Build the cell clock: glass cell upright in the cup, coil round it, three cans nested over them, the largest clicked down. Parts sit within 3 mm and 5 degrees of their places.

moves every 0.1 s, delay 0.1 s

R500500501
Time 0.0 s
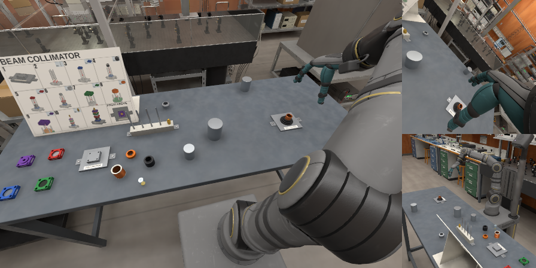C551 R571569341500600500477500597081t513490603i520589604m505590605e531547260

hold
Ri501500500
Rm501500500
Ri502500500m502500500
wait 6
Re506501495
Re511502492
Re515503489
Re517503488
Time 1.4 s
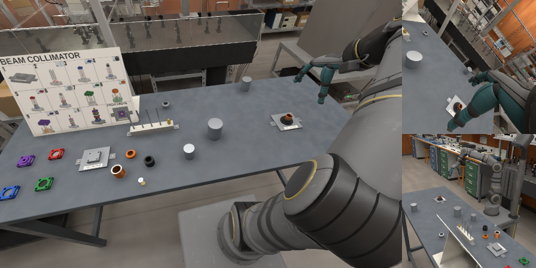C551 R571569341500600500477500597081t513490603i520589604m505590605e532547259

Re520504487
Re523506486
Re527508486
Re530510486
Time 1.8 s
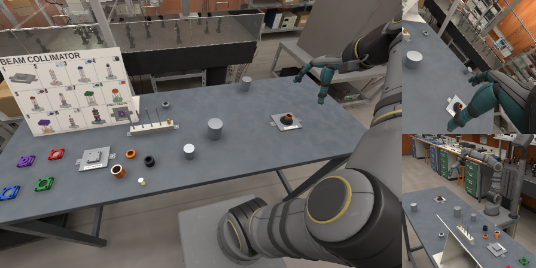C551 R571569341500600500477500597081t513490603i520589604m505590605e538548255

R500499501e533512487
Re535514489
Re537517491
Re538519494
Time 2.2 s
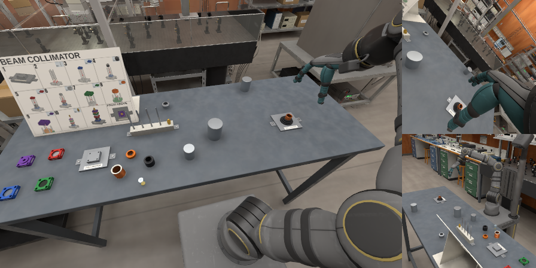C551 R571569341500600500477500597081t513490603i520589604m505590605e548552251

R500500501e539521497
Re538523500
Re538524503
R496502500t500504501i500492501m500495500e531522502
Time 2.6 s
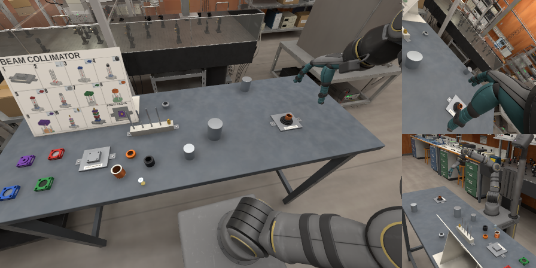C551 R571569341500600500477500597081t513490603i520589604m505590605e561558249

R486505497t500510501i500487501m500489500e519516496
R472510492500499500500t500511501i500486501m500488500
R456516487500497500500t500513500i500489500m500488500e504511481
R445520483500494500500t500511500i500491500m500488500e510517483
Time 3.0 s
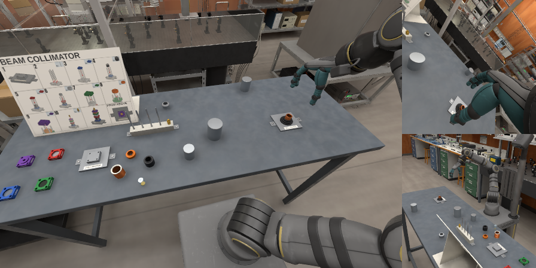C551 R566571339500600500477500597065t513499605i520575606m505579605e568564249

R438522481500491500500t500510500i500496500m500494500e514519486
R436523480500487500500t500506500i500496500m500495500e513517490
R435523480499485500500i500498500e509513493
R435524480499483501500t501515498i500492499m500492498e507510497
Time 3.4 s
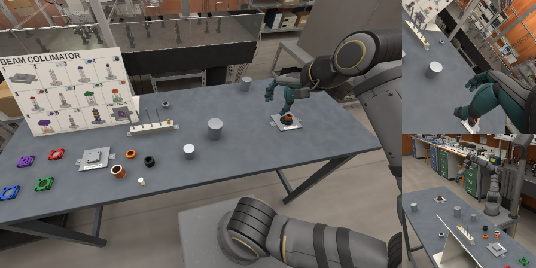C551 R546578333501600501467500594047t513510605i520569606m505570605e571569243

R435524480499482501500t500502500i500499500m500499500e507508501
R434524480499481501500t500498500i500501500m500499500e507505505
R434524480499480501500m500502501e506502509
R434524480499480501500e505499514
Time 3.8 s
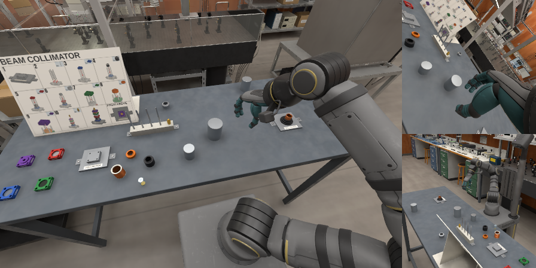C551 R525586327501600500449500586041t513513604i520567605m505567605e574572243

R434524480500480501500e504496518
R434523480500480501500
R434523480500480501500
R434524480499480501500
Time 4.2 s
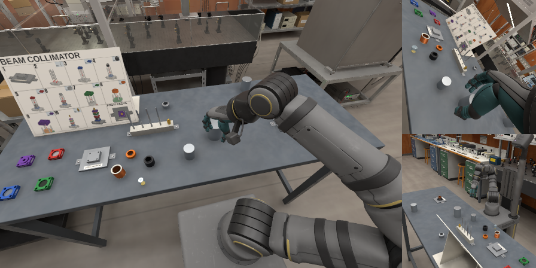C551 R504593320501600501432500573045t513511604i520567605m505568605e575571248

R434524480499480501500
R434524480499480501500e483477533
R434524479500481501500e477475534
R434524480500482501500e470473534
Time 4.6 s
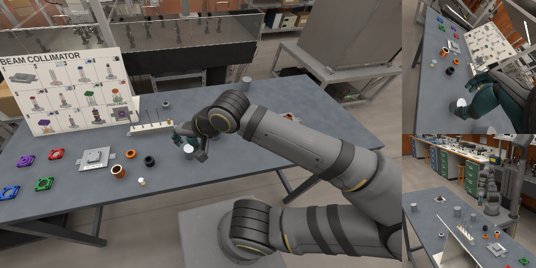C551 R483601314501600500418501557045t513511604i520567605m505568605e571564256

R434524480500484501500e462472531
R435524480499486501500
R436526480499489501500
R441527482500493501500
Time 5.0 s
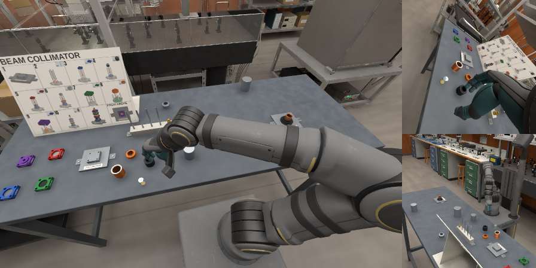C551 R462609307501600500409501542045t513511604i520567605m505568605e560555266

R451529485500496501500
R464528490
R480524495
R491518499
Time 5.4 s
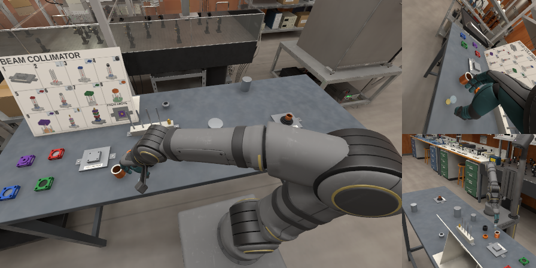C551 R447618302501600500407501537045t513511604i520567605m505568605e544549270

R498510501
R500505501
hold
hold
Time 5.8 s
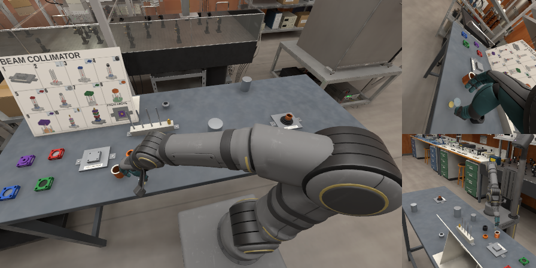C551 R446622302500600500407500537045t513511604i520567605m505568605e541548270

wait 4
R500499502
hold
hold
hold
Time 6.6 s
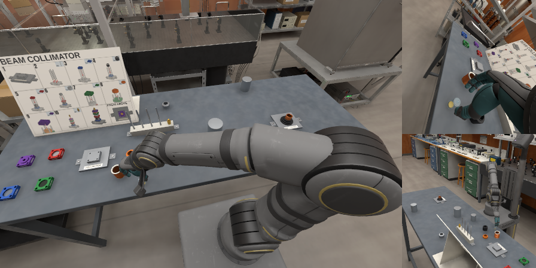C551 R446622302500600500407500537045t513511604i520567605m505568605e540548270

R503506500t500503500i500498500m500498500
R504513500t500506500i500495500m500495500
R504517500m500495500
R502517501t500505500i500495500m500495500
R501512501t500504500i500495500m500495500
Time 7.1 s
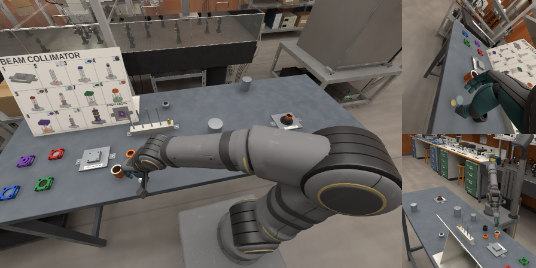C551 R447625302500600500407500537037t513515604i520564605m505564605e540548270

R501508501t500504500i500495500m500495500
Rt500504500i500495500m500495500
Rt500504500i500495500m500495500
Rt500504500i500495500m500495500
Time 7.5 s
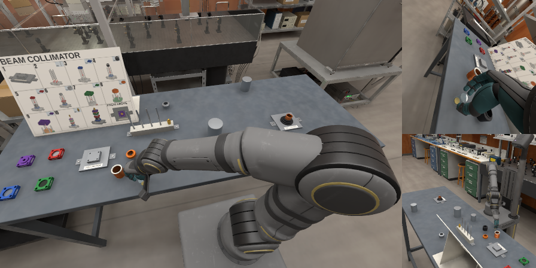C551 R447628302500600500407500537027t513519605i520558605m505558605e538547270

Rt500504500i500494500m500495500
Rt500504500i500494500m500495500
Rt500504500i500494500m500495500
Rt499500500i500497500m500495500
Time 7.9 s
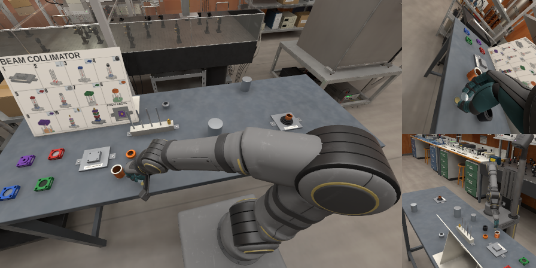C551 R447628302500600500407500537017t513523605i520552606m505552605e538547270

Ri500499500m500495500
Ri500500499m500494499
Rt501508499i499495499m500499499
Rt501513497i499493498m500498498
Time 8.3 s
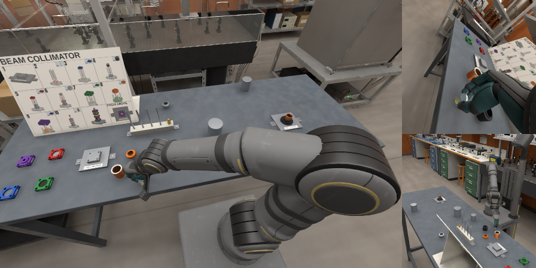C551 R447628302500600500407500537015t512522605i520550606m505547606e538547270

Rt501510498i499495499m500500499
Rt501510497i499494498m500497498
Rt501511497m500496498
R501493501i499493498
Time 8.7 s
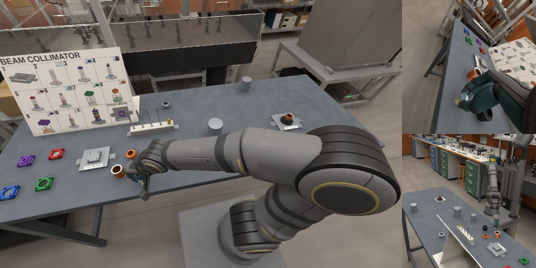C551 R447628302500600500407500537012t512524605i520550606m505548605e538547270

R501482501
R506468503500501500500t502512497
R515456508500502500500i498493497
R530453515500506500500m499495498e540512496
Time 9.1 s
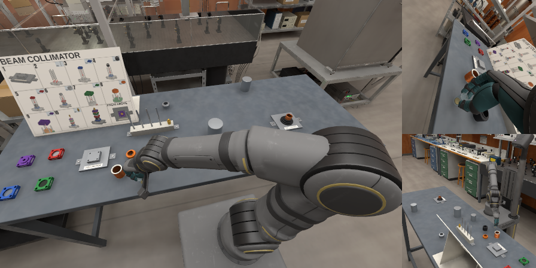C551 R447624302500600500407500537012t512524605i521549606m506548605e541548270

R544459522500512500500t502513496i498492497e546516490
R555471528500517500500t502514496
R562482531500521500500t502515496i498491497
R564491532500523499500
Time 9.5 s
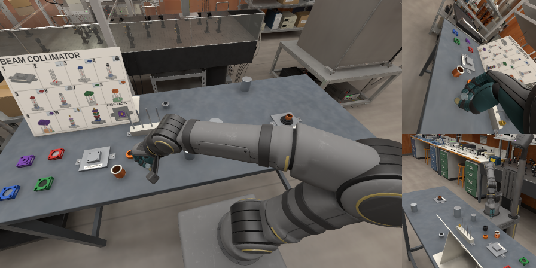C551 R459610308500600500411500546012t512525605i520550606m505548605e554552267

R564496532500525499500
R563499531500525499500
R561500531500525499500e515515469
R559500530500525499500
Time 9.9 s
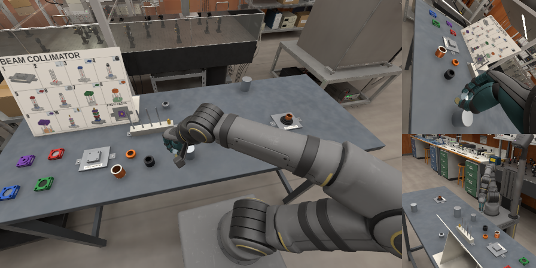C551 R479608318499600500426500568011t513525605i520550606m505548605e564558257

R558501529500525499500
R557501528500525499500e501508477
R556501528500525499500e503508484
R556500528500525500500e505508491
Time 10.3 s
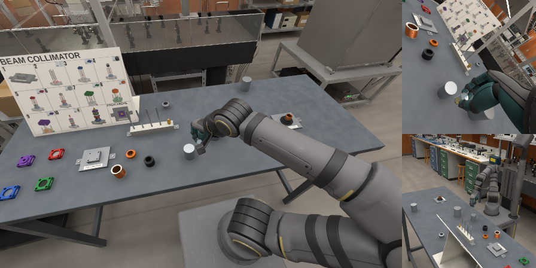C551 R498608327500600500447500585011t513525605i520550606m505548605e566562248

R555500528500525500500e506507495
R555500528500525499500e504505498
R555501528500525499500e500500499
R555501529500525499500e496497500
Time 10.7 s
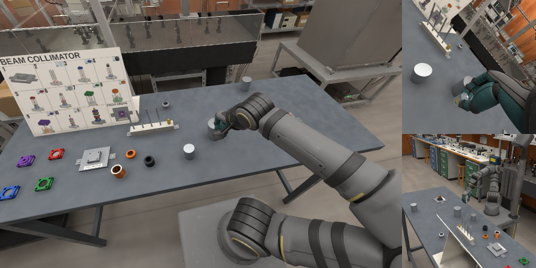C551 R515608335499600500472500596011t513525605i520550606m505548605e568565246

R556501529500525499500e491492501
R557501529500525499500e486488503
R558500529500525499500e483484506
R559500530500525499500e481482511
